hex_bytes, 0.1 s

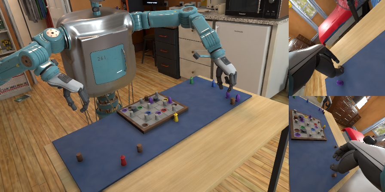R -280 394 688, 0 100 0, 96 0 -28, 21, tips 15 29 124, 24 65 125, 6 65 125. L 305 471 875, -1 100 0, -60 -1 80, 12, tips 15 -28 124, 15 -66 126, 6 -43 74. Base. Camera 1341, -5 48 88, 99 11 0

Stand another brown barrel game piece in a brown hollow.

800800800800800800CA78008008008008008008008008007B97BD837800800800E21800800800800800800800800800800800800
